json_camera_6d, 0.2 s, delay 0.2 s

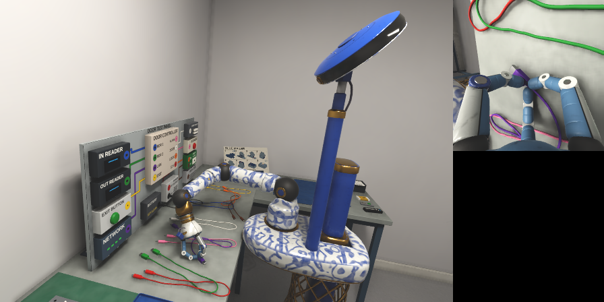R -112 432 963, 32 94 -16, -63 33 70, 9, tips 0 -17 132, 7 4 133, -11 5 133. Base. Camera 663, 8 -97 -24
{"arm": {"position": [-0.112, 0.432, 0.963], "rotation": [-0.706, 0.122, -0.698, -0.634, 0.331, 0.699], "gripper": 0.009, "thumb": [0.000, -0.017, 0.132], "index": [0.007, 0.004, 0.133], "middle": [-0.011, 0.005, 0.133]}, "base": [0.000, 0.000, 0.000]}

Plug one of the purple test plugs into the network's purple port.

{"arm": {"position": [-0.111, 0.430, 0.962], "rotation": [-0.706, 0.124, -0.698, -0.633, 0.331, 0.700], "gripper": 0.000, "thumb": [0.000, -0.014, 0.131], "index": [0.004, 0.002, 0.129], "middle": [-0.004, 0.002, 0.129]}, "base": [0.000, 0.000, 0.000]}
